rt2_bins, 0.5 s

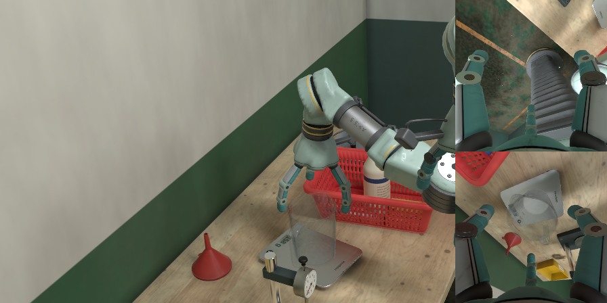R 443 -463 171, 6 -13 -99, 59 80 -7, 129, tips 0 -73 147, 63 37 147, -63 36 147. L 491 -54 372, 0 0 -100, 0 -100 0, 142, tips 0 82 147, 71 -41 147, -71 -41 147. Camera 1090 378 868, -43 -77 -47, -83 54 -13

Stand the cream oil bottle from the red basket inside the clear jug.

0 122 127 131 128 128 128 40 128 135 128 123 124 128 134 125 128 128 128 128 128 128 128 0 128 128 128 128 128 128 128 128 128
